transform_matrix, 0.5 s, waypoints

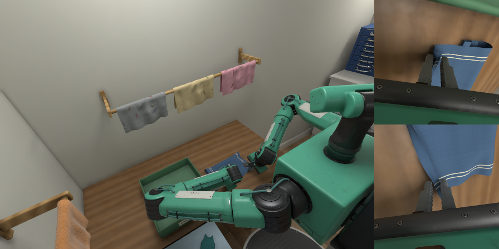R 418 -29 808, 47 -1 -88, 88 -2 47, 14. L 427 177 806, 47 -2 -88, 88 -2 47, 14. Base. Camera -103 559 1730, 74 -32 -60, -48 -87 -13
right matrix: 0.021 0.885 0.466 0.418 1.000 -0.020 -0.009 -0.029 0.002 0.466 -0.885 0.808; gripper: 0.014
left matrix: 0.024 0.881 0.473 0.427 1.000 -0.015 -0.021 0.177 -0.011 0.473 -0.881 0.806; gripper: 0.014
base: 0.000 0.000 0.000

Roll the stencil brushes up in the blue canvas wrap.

right matrix: 0.021 0.919 0.395 0.410 1.000 -0.019 -0.010 -0.034 -0.002 0.395 -0.919 0.834; gripper: 0.020
left matrix: 0.024 0.912 0.409 0.417 1.000 -0.019 -0.016 0.175 -0.007 0.409 -0.913 0.830; gripper: 0.030
